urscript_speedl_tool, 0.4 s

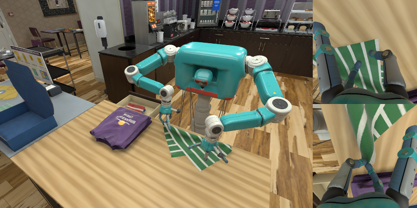R 42 694 841, -4 99 -11, -97 -6 -22, 0, tips 0 -4 121, 96 0 108, 0 9 122, -95 0 110. L 249 710 573, 0 100 1, -48 1 -88, 27, tips 0 20 123, 95 0 109, 0 -20 123, -96 0 108. Base. Camera 1590, -1 55 84, 100 2 0

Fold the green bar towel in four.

speedl(in_tool([0.000, 0.000, 0.000, 0.00, 0.00, 0.00]), a=5) # right
rq_move(255) # right
set_thumb([0.000, 0.000, 0.000]) # right
set_index([0.000, 0.000, 0.000]) # right
set_middle([0.000, 0.000, 0.000]) # right
set_ring([0.000, 0.000, 0.000]) # right
speedl(in_tool([-0.042, 0.040, 0.084, 0.01, 0.00, -0.36]), a=5) # left
rq_move(200) # left
set_thumb([0.000, 0.000, 0.000]) # left
set_index([0.000, 0.000, 0.000]) # left
set_middle([0.000, 0.000, 0.000]) # left
set_ring([0.000, 0.000, 0.000]) # left
set_base([0.000, 0.000, 0.000])
